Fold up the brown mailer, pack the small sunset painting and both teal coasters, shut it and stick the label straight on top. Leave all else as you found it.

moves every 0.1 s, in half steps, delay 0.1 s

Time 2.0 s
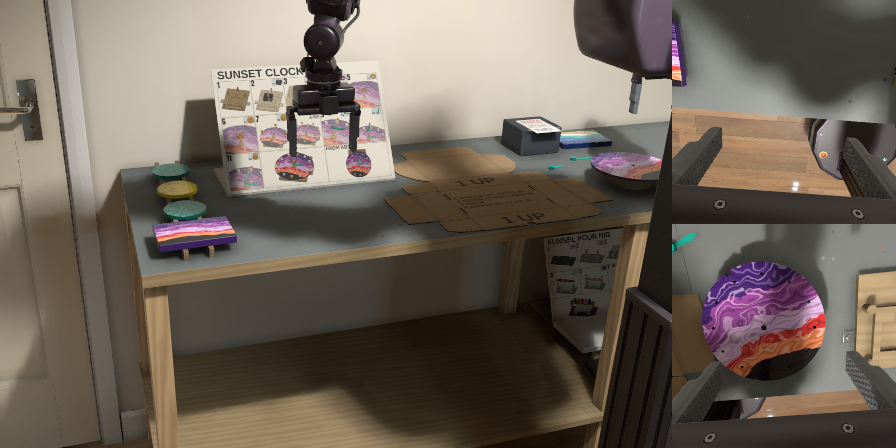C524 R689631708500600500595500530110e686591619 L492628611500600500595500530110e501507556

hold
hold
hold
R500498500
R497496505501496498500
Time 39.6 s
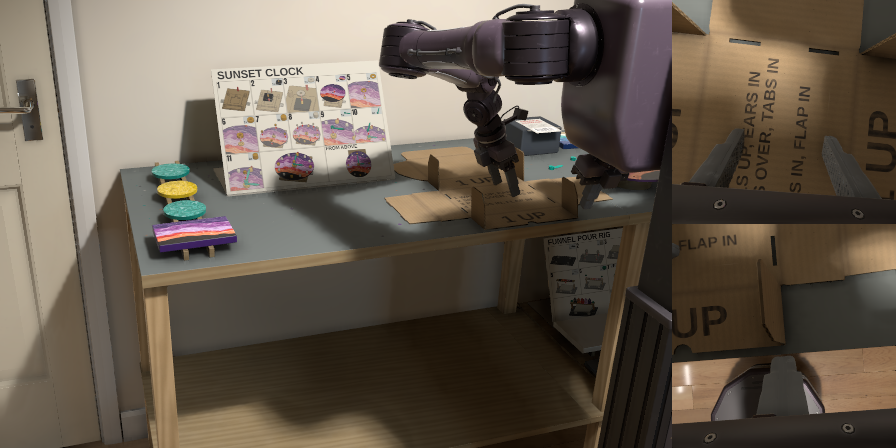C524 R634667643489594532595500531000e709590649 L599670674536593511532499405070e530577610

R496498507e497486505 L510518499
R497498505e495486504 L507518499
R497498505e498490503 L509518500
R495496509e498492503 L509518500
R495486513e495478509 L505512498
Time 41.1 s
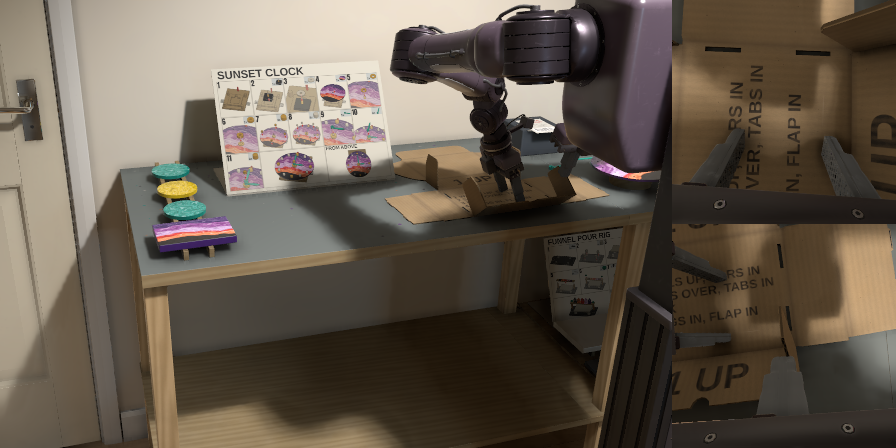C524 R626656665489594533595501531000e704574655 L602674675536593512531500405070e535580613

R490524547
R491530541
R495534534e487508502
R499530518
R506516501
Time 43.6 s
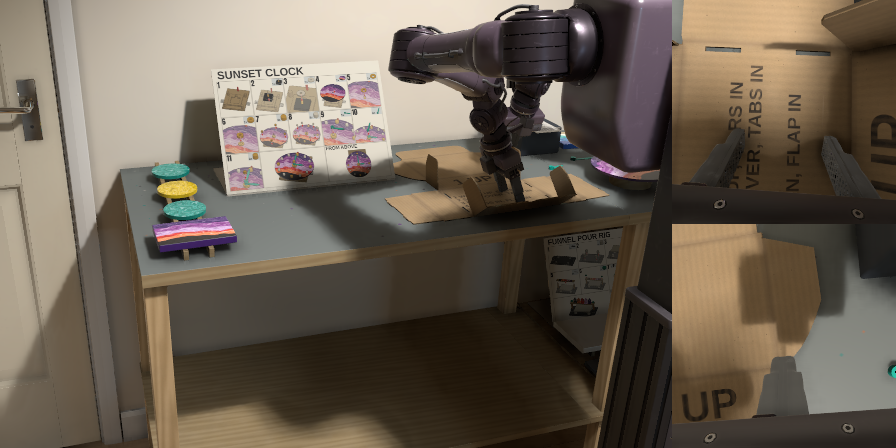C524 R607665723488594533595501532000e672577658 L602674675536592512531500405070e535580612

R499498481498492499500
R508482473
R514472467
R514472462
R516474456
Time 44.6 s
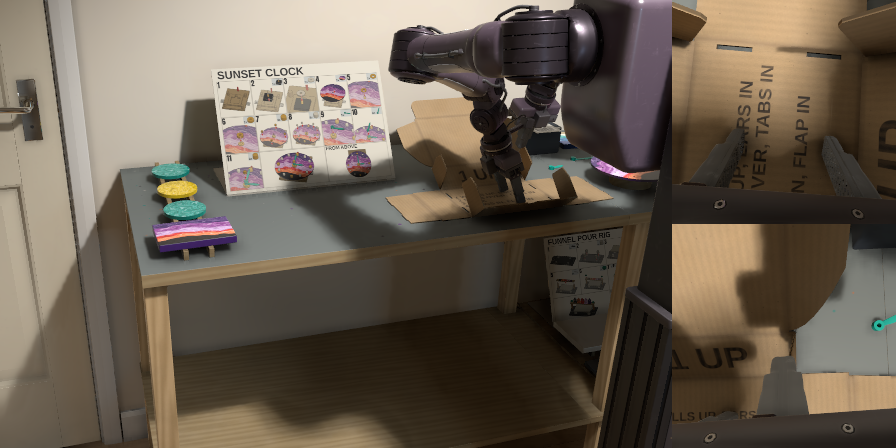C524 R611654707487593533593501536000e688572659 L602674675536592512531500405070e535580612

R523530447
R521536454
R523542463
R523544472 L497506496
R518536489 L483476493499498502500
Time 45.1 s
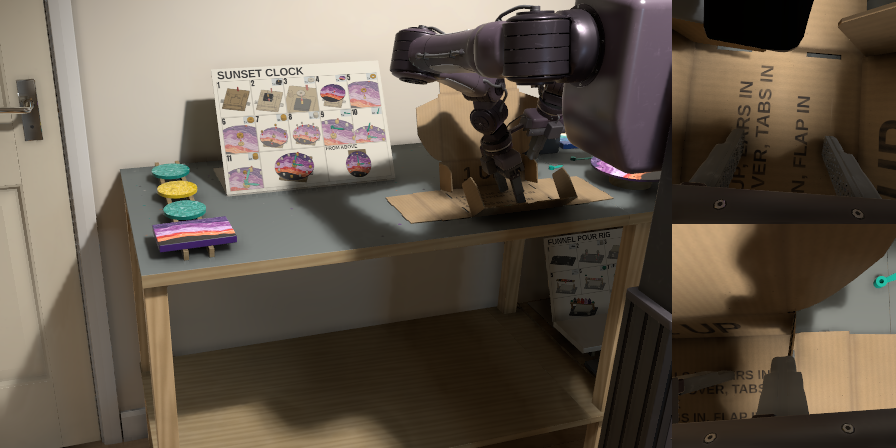C524 R616658694487594532593501536000e695575657 L602674675536592512531500405070e535580613

L464440491499496502500
L458416493500496500500
L457414487500496500500
L457418483499496502500
L456422475497496505500
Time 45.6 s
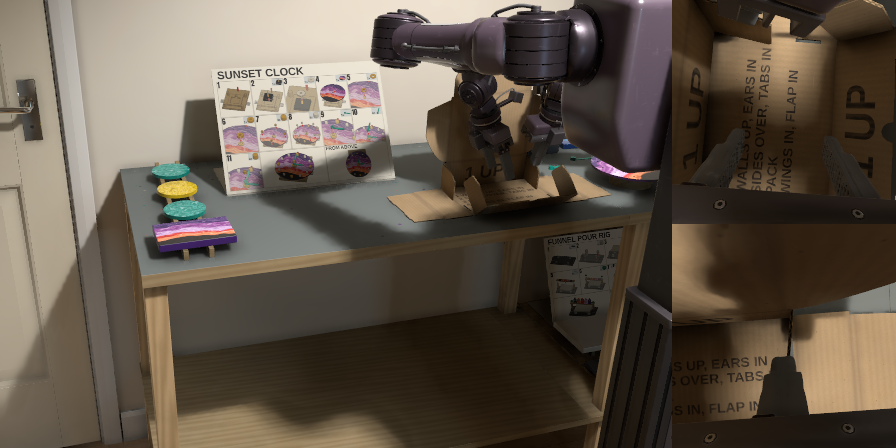C524 R617661694487594532593500536000e696576657 L592657672535593513534500406070e526572607

L455436458495498513500e474452481
L454454440492498523503
L457474430489498528500
L462492426488500530500e504462500
Re497502501 L463510431488500530500e514454508
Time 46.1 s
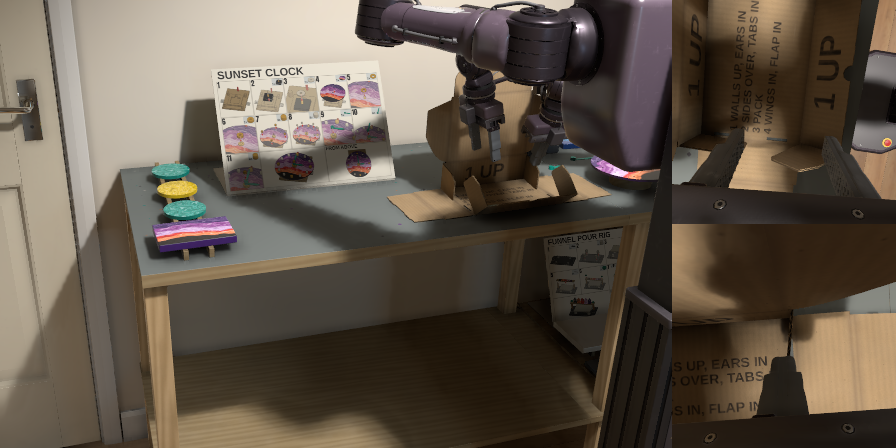C524 R617661694487594532593500536000e696576657 L580644658517598507536500407070e518561601

L464528441489500528500e522460517
L470556472492500518500e524484523
R503508495 L478574502e523518524
L486550517499500502500
L490518522
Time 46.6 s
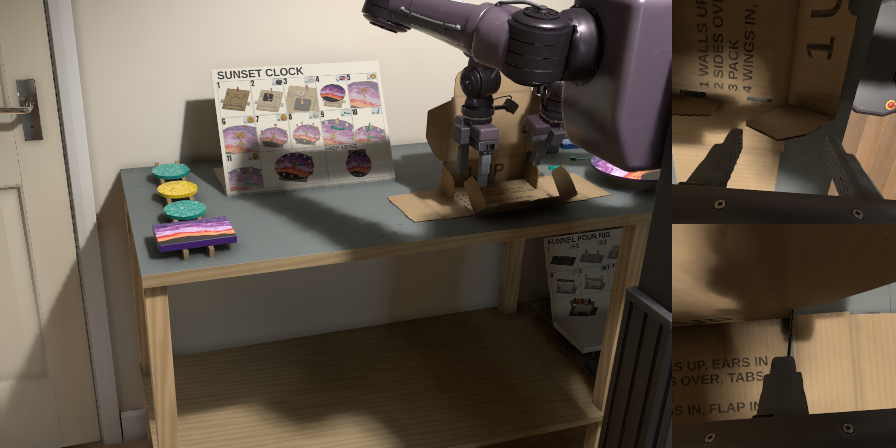C524 R617661694487594532593500536000e696576657 L572656650500600500536499407073e522554604

L490502526
L488498530
L486502533
L488506534
L489512533
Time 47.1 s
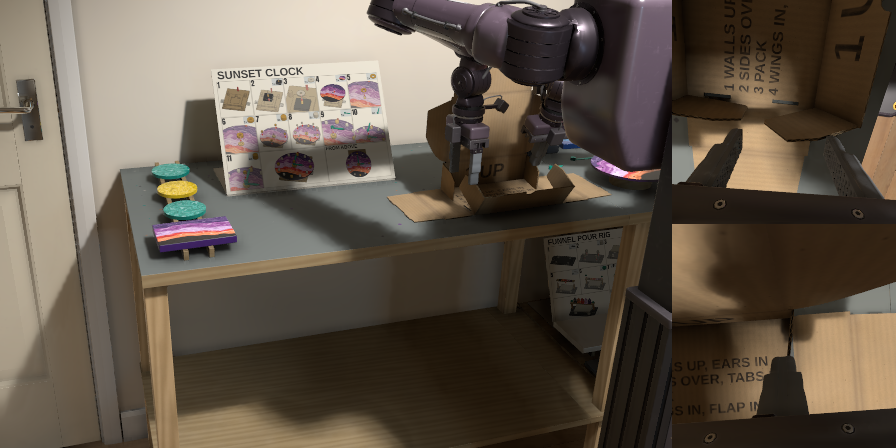C524 R617661694487594532593500536000e696575657 L569657658501600500536499407073e525556607

L488516530
L489518524
L491518516
L496520507
L500522500
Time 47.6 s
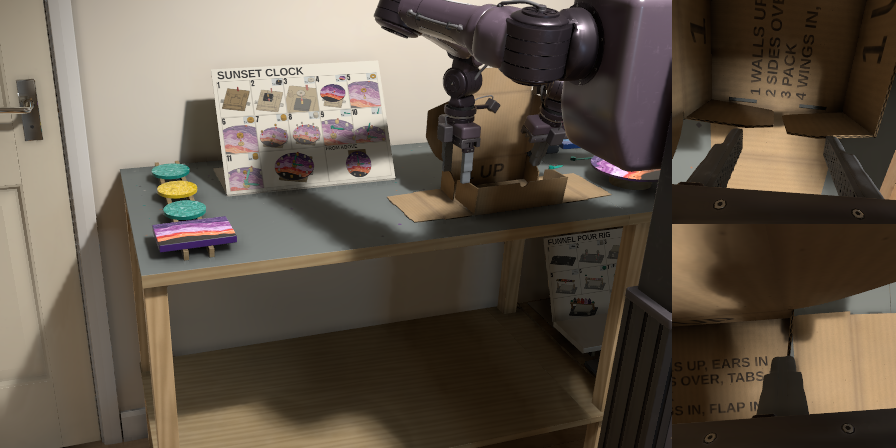C524 R617661694487594532593500536000e696575657 L566659666501600500537499407073e528558610

hold
hold
hold
R506490490497484496508
R507474483495468493513
R506468485496464491500
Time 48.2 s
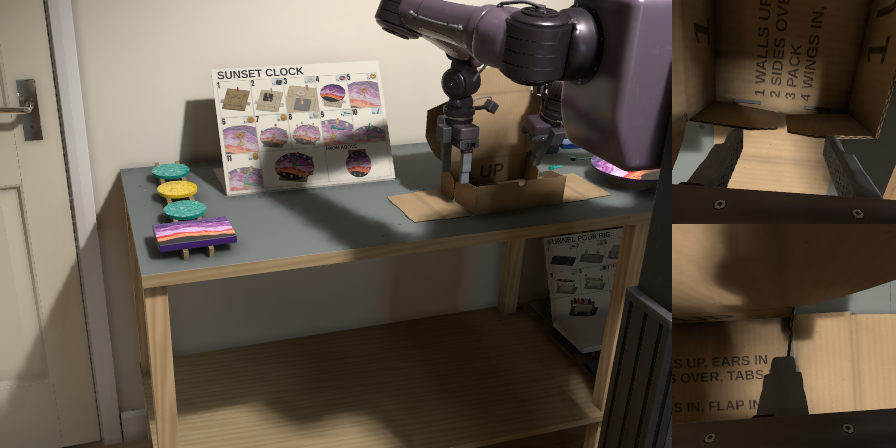C524 R618660693487594531591499541000e697575657 L565660666501600500536499407072e529558610

R506474485496464491518
R506484485496464491500
R508488486495464493508
R508492486495464493500
R508494486498464492507
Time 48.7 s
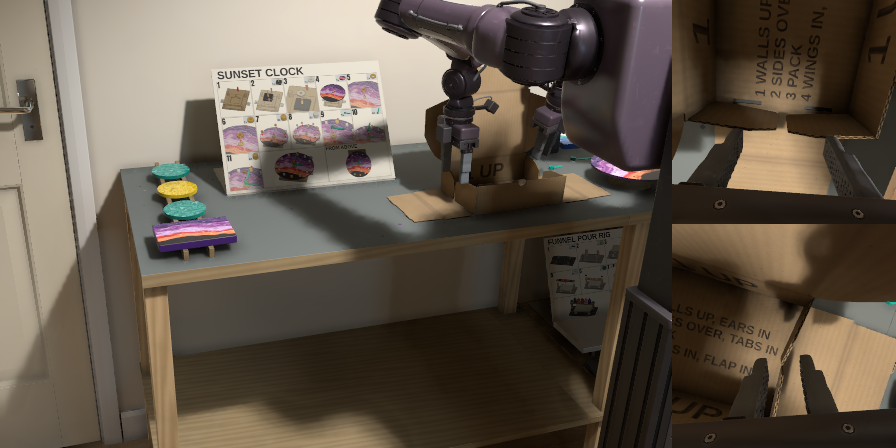C524 R619654690485596522572495570029e699570657 L565660667501600500536500407072e528558610

R506494485498464492500
R505496487496466491508
R505498487496466491500e491486504
R505498487496464491507
R506498490496464491500 L502516488
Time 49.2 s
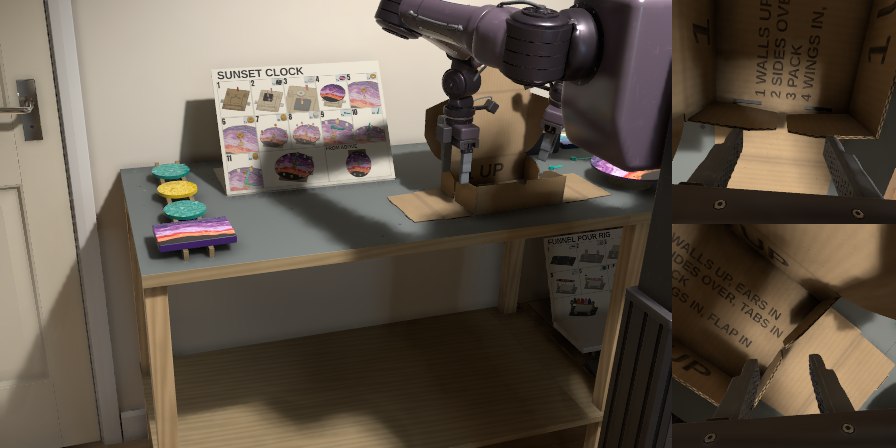C524 R621653686487598514543493590044e699567657 L566660667501600500536500407072e528558610

R507498492495464493507
R505502491495464493500
R504502493498464492506
R502504497498464492500
R502506501496466491505e469490506
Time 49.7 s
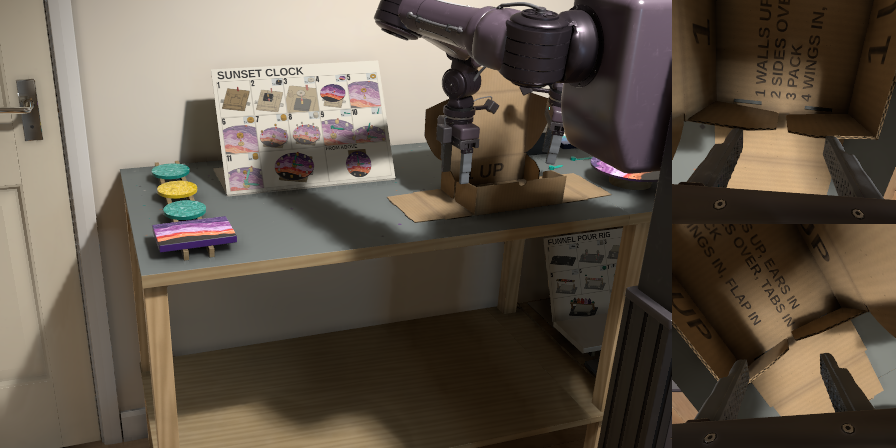C524 R623653684491599506509495599064e696565658 L566660666501600500537500407072e528559610

R500508504496466491500e463478509
R498512508498464492505e459474507
R497514510498464492500
R496514511497468494500
R498516508497480496500
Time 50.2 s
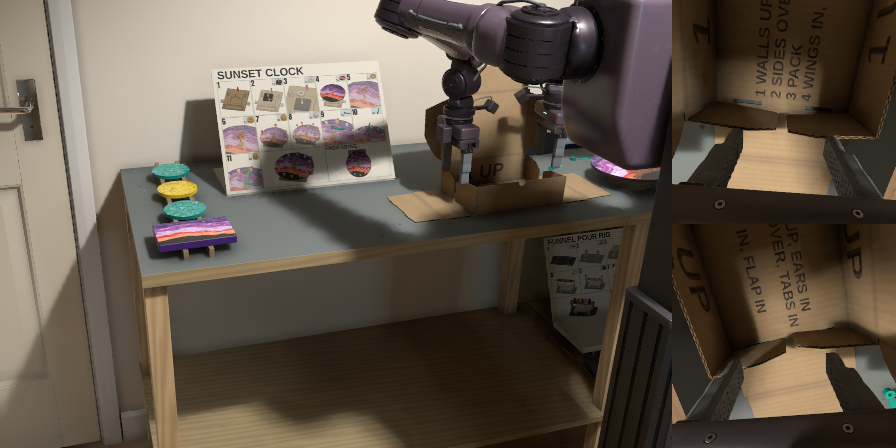C524 R622656686498600501474499597074e687561659 L566660666501600500537500407072e528558610

R501518503
R500520500
R500518500
R500516500 L503516490499502502500
hold
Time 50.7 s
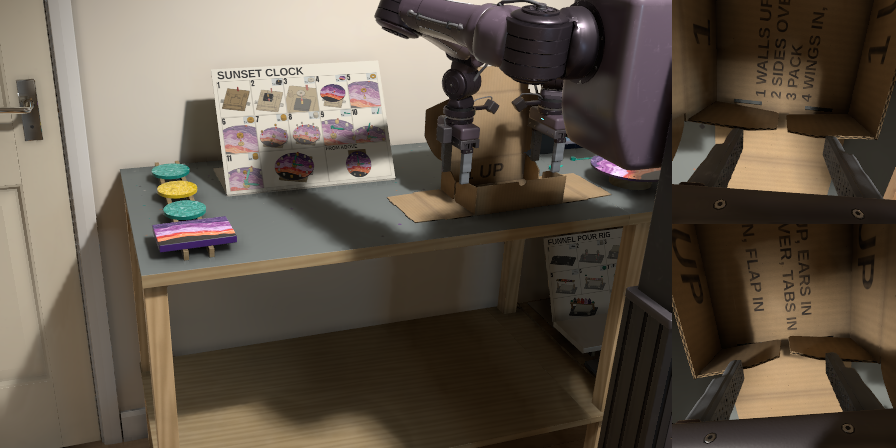C524 R622660688500600500465500594074e684562659 L566660666501600501537500407072e528558610

hold
L499492490499486502460
R501516498 L496470491500470500460
L490462497503466499460
L482470495505466498460
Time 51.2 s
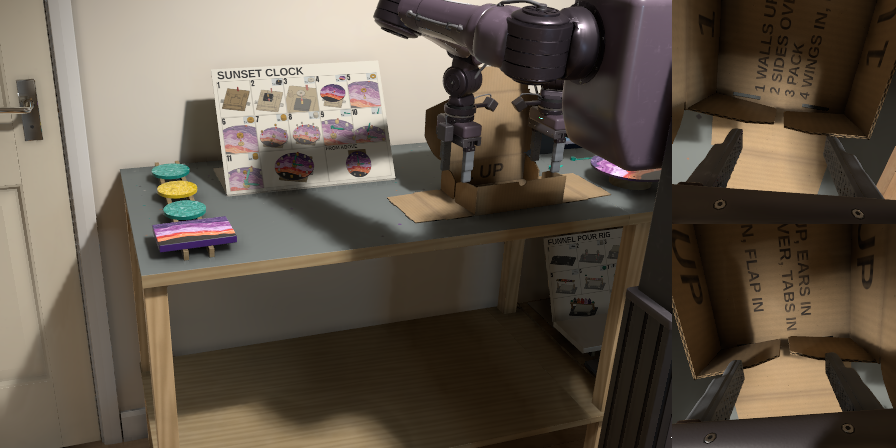C524 R622660688500600500465500594073e684562659 L565657665501600500547500412073e527557609

L477484492508464498460
L474490490508464498460
L473496487508466498460
L473498487508468498462
L472500489508468498500
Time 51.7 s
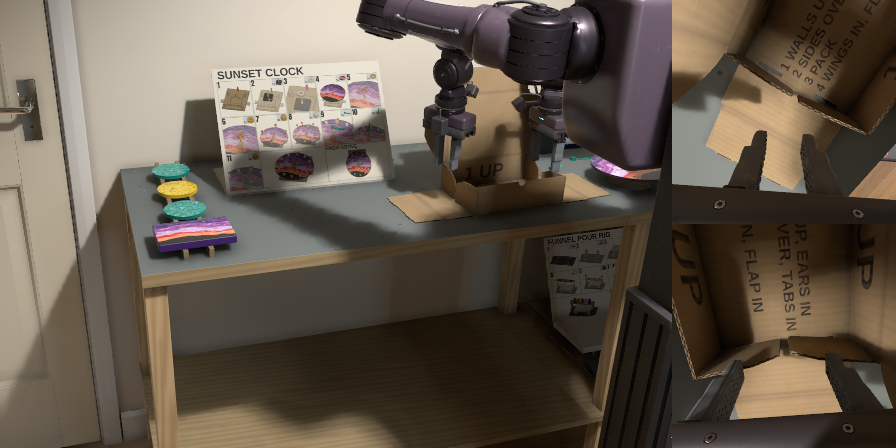C524 R622660688500600500465500594073e684562659 L559652663501600508573504432023e518557601

L472500489508466498500
L470502488509466496500
L469506490509466496500
L469510490509466496500
L471512491509466496500
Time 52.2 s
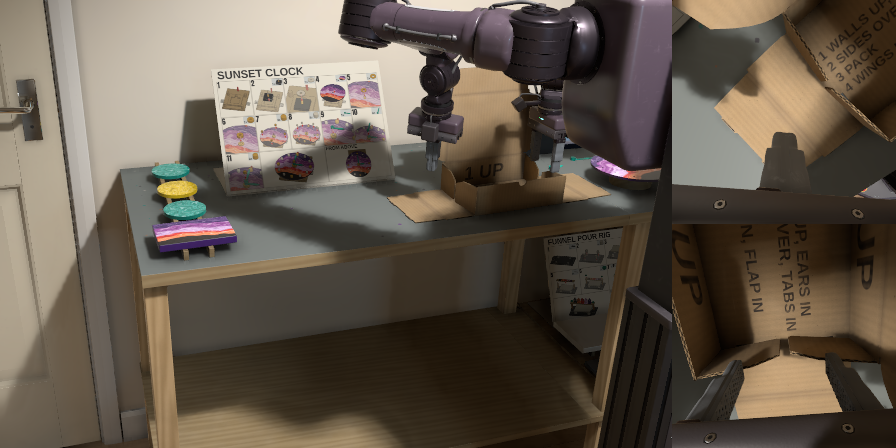C524 R622660688500600500465500594073e684562659 L550653659500599516591507460000e511560591

L471514491509466496500
L471516491509468496500
L470518492509468496500
L473522492509466496500
L472526493508466493500e489512475
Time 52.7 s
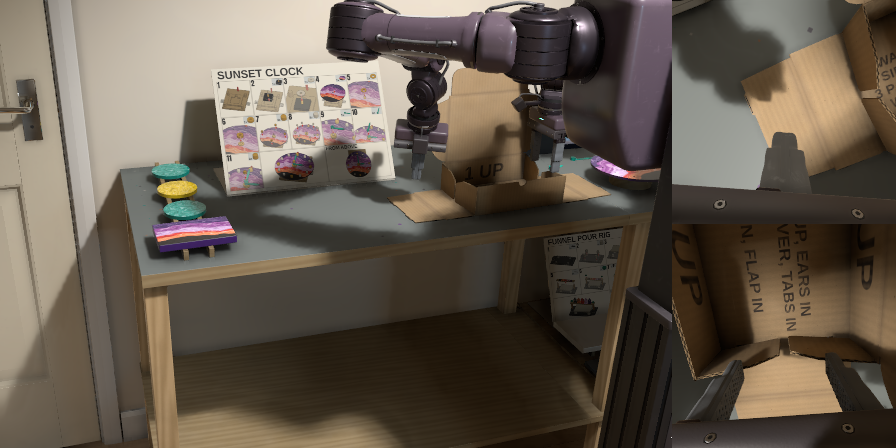C524 R622660688500600500465500594073e684562659 L542657657497597525600505492000e505564582

L470530492508466493500e489512475
L469532494508466493500e490516476
R503516499498500499500 L472538493508468493500e495518481
L477550496507472495500
L481556496506476497500
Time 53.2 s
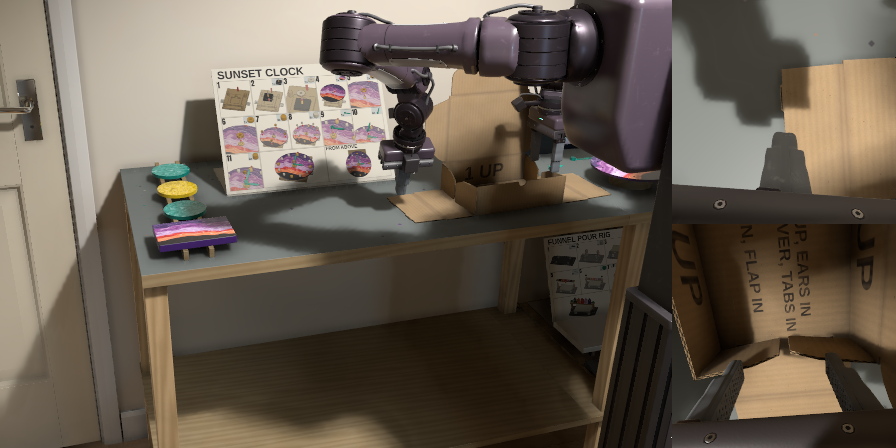C524 R622660688500600500465500594073e684563659 L533666654494595531597498525000e503568575

L492542498504486497500
L500520500
L502510501
L504508500
L516508504
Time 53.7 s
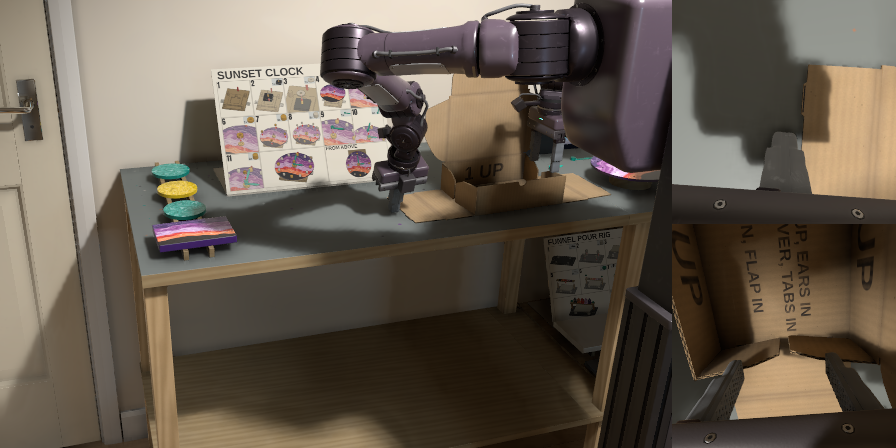C524 R622660688500600500465500594074e684563659 L531675654492594534593495536000e503572574

L529508509
L533506511
L531504510
L523504508502502497500
L520502509
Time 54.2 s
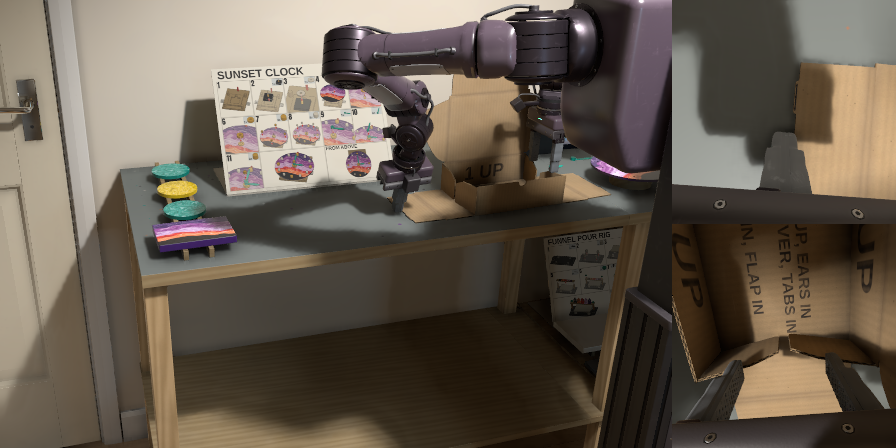C524 R621660688500600500465500594073e683563660 L533675655490594533593497537000e504573577

L517496507501502494500
L515490506503502490500
L509478505506502485500
L504470500509502480500
L506464501509500480500
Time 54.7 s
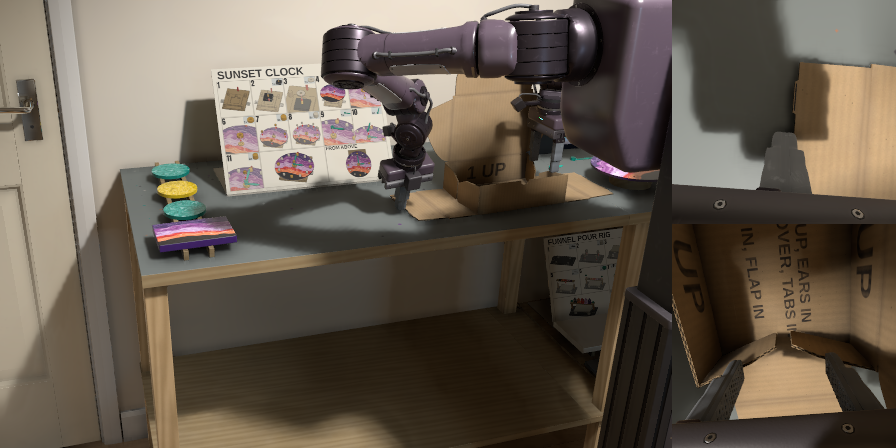C524 R622660689500600500465500594074e684563659 L534673656496594535593491536000e503573574

L509462500508500482500e491484472
L513458505508500482500
L519454506507500479500
L527452508506500481500
L530450512507500483500
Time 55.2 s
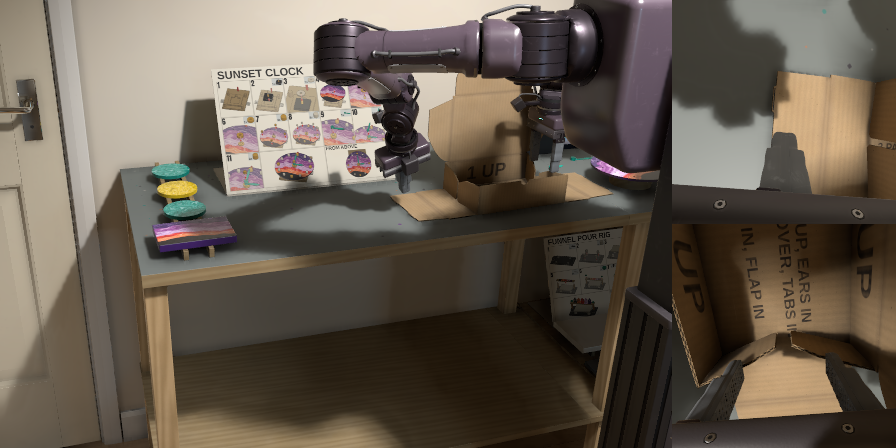C524 R622660688500600500465500594074e684563660 L537663656514590542589470534000e500569564

L534456512505500487500
L527470508502500492500
L486498492496502507500
L443526479492500523500
L438552476492500527500
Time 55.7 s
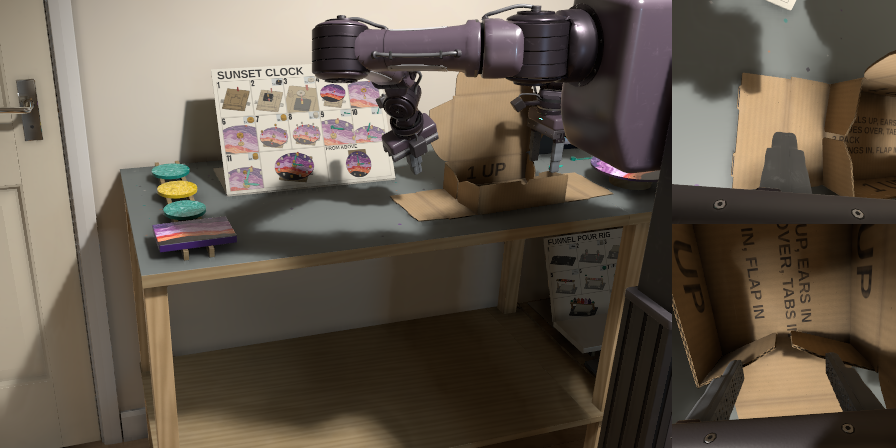C524 R621660688500600500465500594074e684563659 L541654658520587544587463533000e500568562

L455570482491500525500e507510529
L478580490493500517500e510514540
L497574498497500510500
L503544499
L503512499
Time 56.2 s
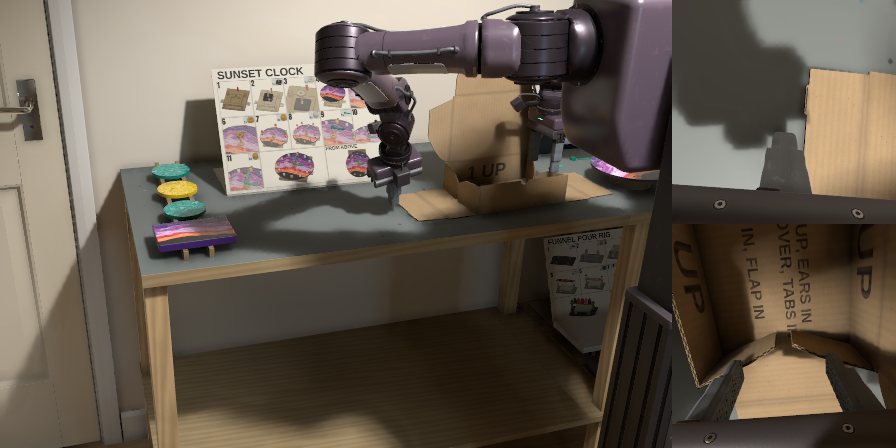C524 R621660688500600500465500594074e684563659 L531673654504592538592482535000e501571568

L503500499
hold
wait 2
L502498501
L503498504
hold
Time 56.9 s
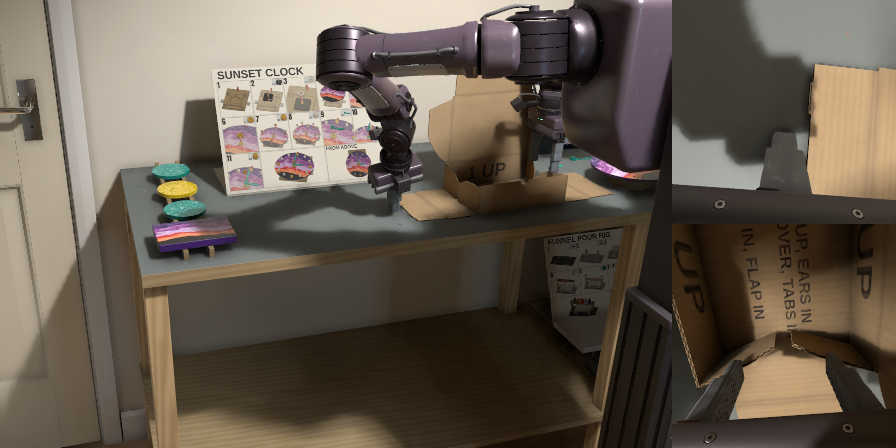C524 R621660688500600500465500594074e684563659 L531675654503592538592482535000e501572569

hold
hold
R506516494 L506500501495500513500
R507518495 L510500503491498525500
L510500506495498518500
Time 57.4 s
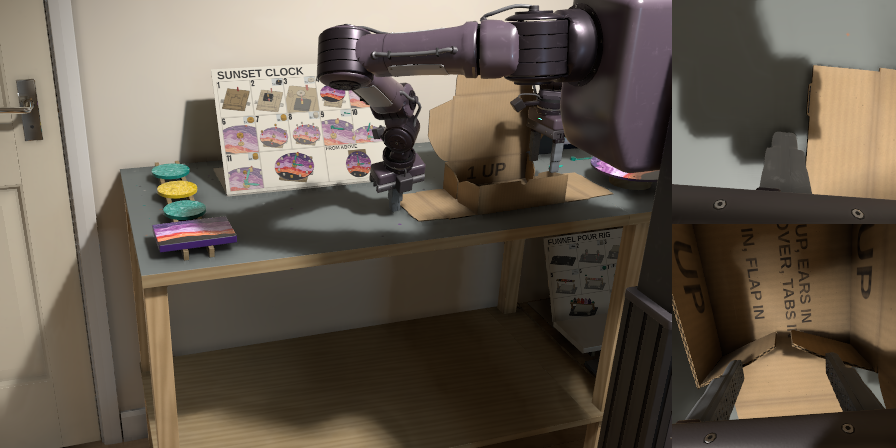C524 R621660688500600500465500594074e684563659 L532675655497593536593489535000e502572571

L507504504499500506500
L503508499
L504508500
L514508503
L526508508498500499500
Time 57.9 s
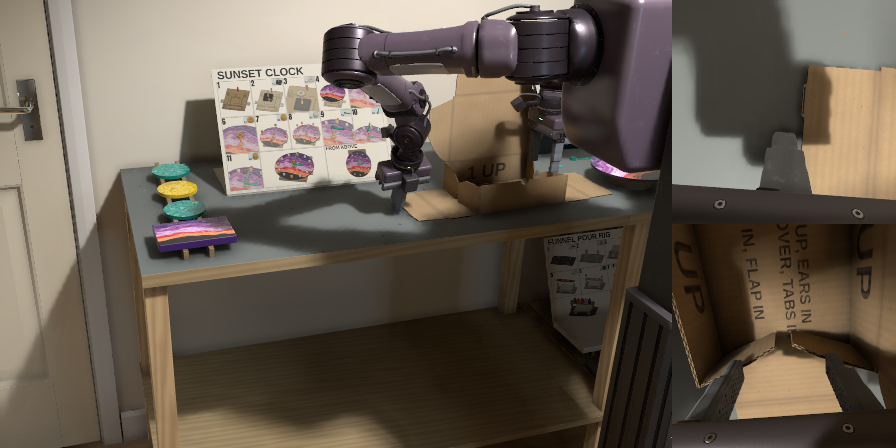C524 R621660688500600500465500594074e684563660 L532675656492593535593495536000e504573576

L529506509
L526504508
L521504507
L518502505
L518496505
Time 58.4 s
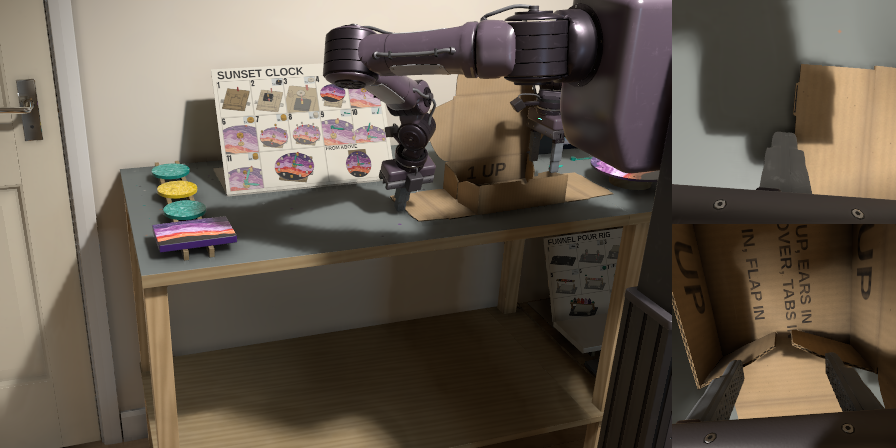C524 R621660688500600500465500594073e684563659 L534675656491594533593496537000e505573578

L518490505502502492500
L515478506506502485500
L511470504509500480500
L512466502510500478500
L514464503509502480500
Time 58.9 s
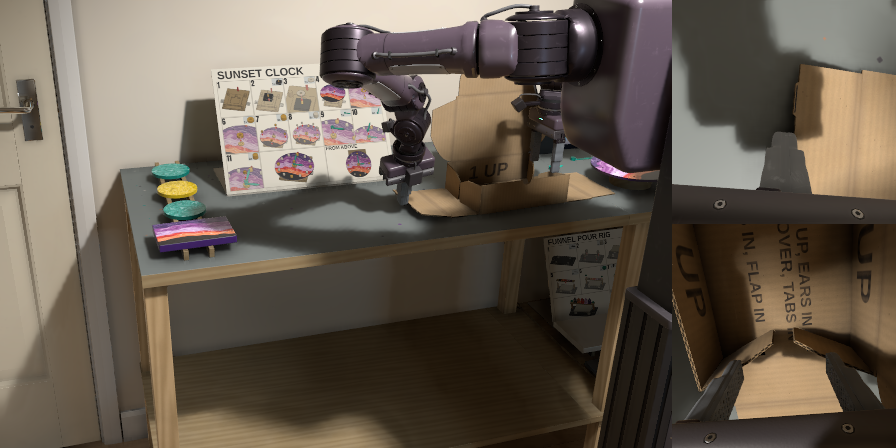C524 R622660689500600500465500594074e684563659 L536671657500593537592485536000e503572574

L514476503
hold
L508496502499500497500
hold
hold
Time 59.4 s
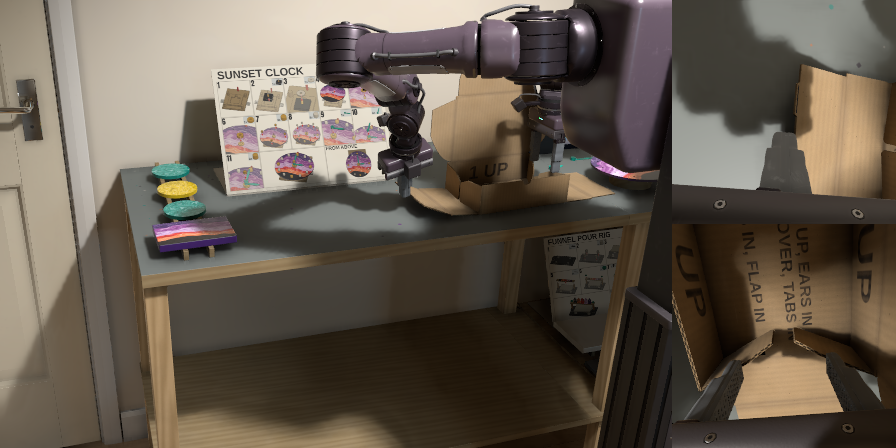C524 R622660689500600500465500594075e684563659 L537667657507592539591478535000e502571569

L516480504506502490500
L527460508508502482500
R503518495 L534450512507500479500e494486485
L541448514506500481500e497484494
L542454515506500485500
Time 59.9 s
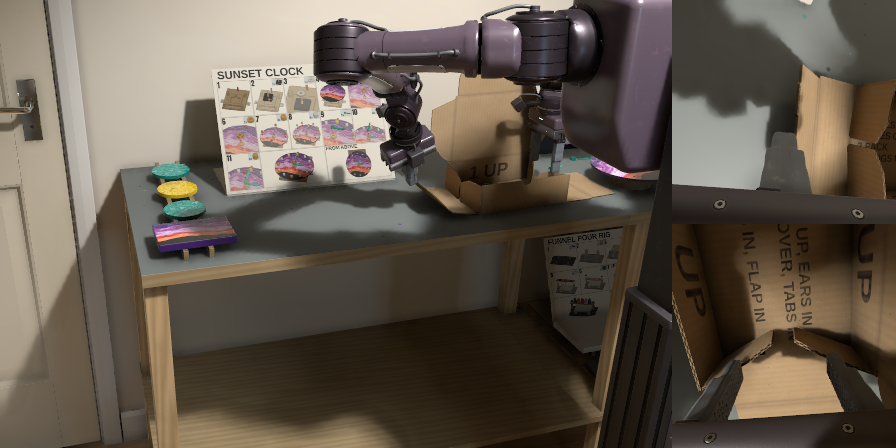C524 R622660688500600500465500594076e684563659 L541659659518588543588466534000e500569566

L533464511
L487494495499502506500
L446524479493502521500
L438552476490500526500
L453570482491500525500
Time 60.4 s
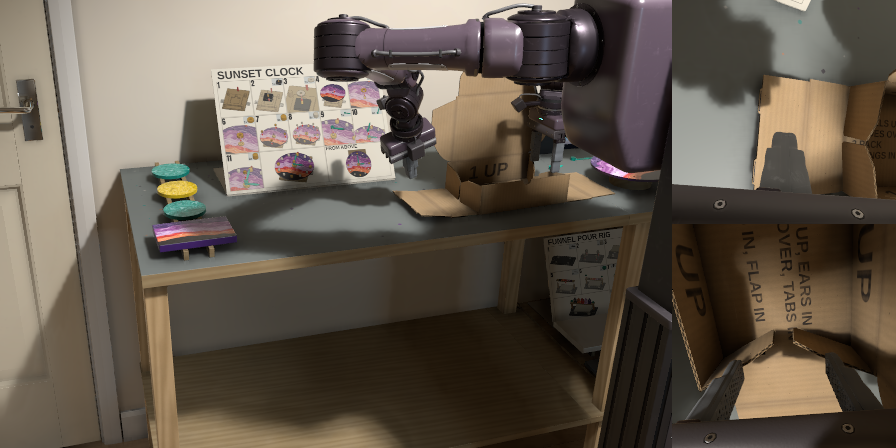C524 R622660689500600500465500594074e684563659 L538658658513590542590471534000e500568565

L478580490493500517500
L497576498498500508500e513524535
L503546499
L503512499
hold
